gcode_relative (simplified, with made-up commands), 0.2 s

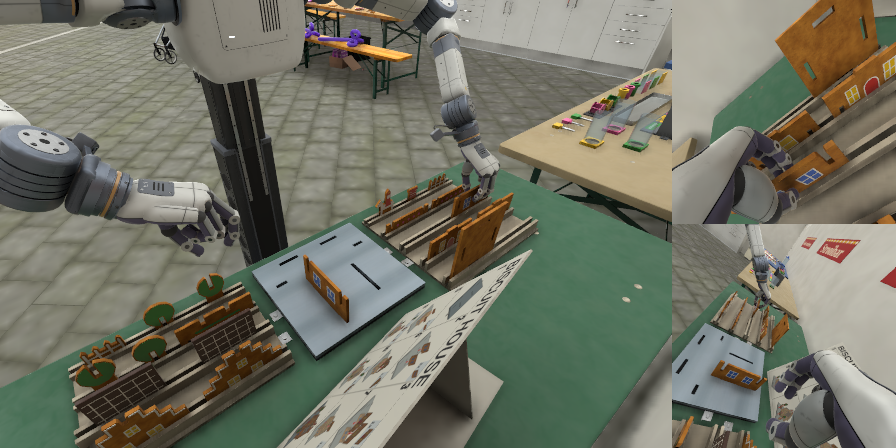R 478 -284 274, 6 21 -98, 26 94 22, 31, tips 15 24 124, 23 70 126, 6 70 125, -10 40 67, -22 39 60. L 480 405 66, 0 0 -100, -100 0 0, 12, tips 15 -31 124, 24 -59 125, 6 -57 126, -10 -40 66, -21 -40 59. Base. Camera 914 -356 618, -64 44 -63, 59 81 -4

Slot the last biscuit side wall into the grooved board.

T1 G91 G1 X0.0 Y0.0 Z0.0 A0.0 B0.0 C0.0 S31.4
T2 G91 G1 X0.0 Y0.0 Z0.0 A0.0 B0.0 C0.0 S4.3
T2 M100 (thumb) 0.0 -3.4 0.1
T2 M100 (index) 0.0 3.5 0.1
T2 M100 (middle) 0.0 3.2 0.1
